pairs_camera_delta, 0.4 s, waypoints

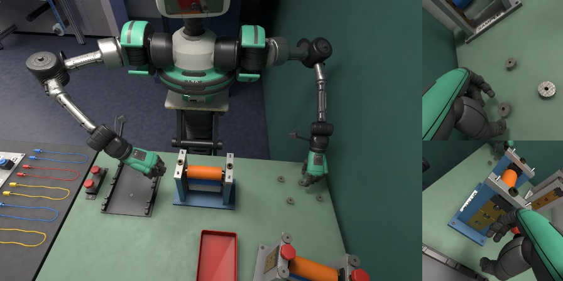R -212 109 777, -3 62 78, 100 8 -3, 34, tips 15 22 124, 24 71 125, 6 71 125, -10 40 66, -21 39 60. L 392 158 908, 0 62 78, 9 -78 62, 27, tips 15 -18 124, 15 -76 126, 6 -44 74, -10 -41 66, -21 -39 59. Base. Camera 849, 1 -62 -78

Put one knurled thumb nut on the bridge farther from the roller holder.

R: position x=+0 y=+0 z=+0 thumb thumb_x=+0 thumb_y=-1 thumb_z=+0 index index_x=+0 index_y=+0 index_z=+0 middle middle_x=+0 middle_y=+0 middle_z=+0 ring ring_x=+0 ring_y=+0 ring_z=+0 little little_x=+0 little_y=+0 little_z=+0 | L: position x=-2 y=+18 z=+23 grip=-11 thumb thumb_x=+1 thumb_y=-6 thumb_z=+0 index index_x=+1 index_y=+6 index_z=-1 middle middle_x=+0 middle_y=+0 middle_z=-1 ring ring_x=+0 ring_y=+0 ring_z=-1 little little_x=+1 little_y=+0 little_z=+0 | base forward=+0 left=+0 turn_left=+0.0
